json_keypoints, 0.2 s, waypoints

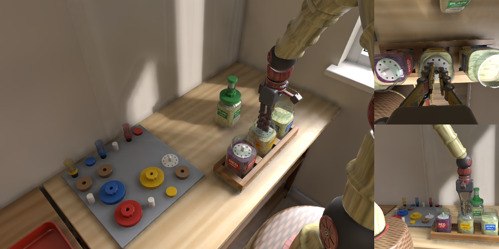R 403 -368 160, -1 1 -100, 0 -100 -1, 9. Base. Camera 101 336 854, 51 -51 -70, -71 -70 -1
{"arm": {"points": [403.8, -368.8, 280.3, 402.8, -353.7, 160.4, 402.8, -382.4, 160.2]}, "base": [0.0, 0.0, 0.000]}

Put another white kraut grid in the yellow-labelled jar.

{"arm": {"points": [402.6, -368.3, 272.5, 402.1, -358.3, 152.6, 402.0, -378.3, 152.5]}}
